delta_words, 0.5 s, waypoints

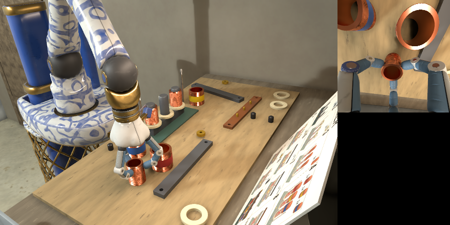R -120 446 570, 0 100 0, 58 0 -81, 40, tips 0 -32 136, 23 13 132, -22 12 132. Base. Camera 498, -4 46 89, 100 9 0

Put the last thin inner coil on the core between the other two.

R right 2 up 30 away 5 tipaway 0 close 16t500508497i491494496m507495496 B500500500
